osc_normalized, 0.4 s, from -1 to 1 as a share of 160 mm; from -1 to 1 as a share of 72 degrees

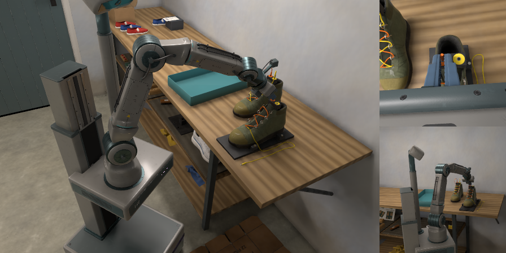R 494 458 206, 39 60 -70, 84 -55 -1, 5. Base. Camera 645 -578 820, -35 70 -62, 88 48 4

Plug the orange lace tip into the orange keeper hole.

[-0.001, 0.000, 0.026, 0.000, 0.000, 0.000, 0.63, 0.000, 0.000, 0.000]
